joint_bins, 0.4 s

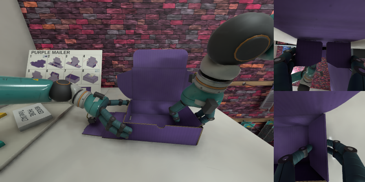R joints 77 55 -78 118 -123 77 -5, 453 -141 46, 34 -1 -94, -2 -100 0, 35, tips 0 -28 144, 12 24 147, -12 24 146. L joints 54 53 -63 87 -38 44 -1, 457 51 45, -1 -92 -38, 100 -1 0, 126, tips 0 90 138, 12 -67 147, -12 -68 149. Torso joints 480. Base. Camera 200 6 251, 92 6 -39, 7 -100 0

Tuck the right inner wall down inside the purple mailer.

130 118 122 122 124 142 133 18 128 133 127 128 123 127 128 123 127 128 128 128 128 128 128 128 255 128 120 132 128 121 126 128 116 123 128 128 128 128
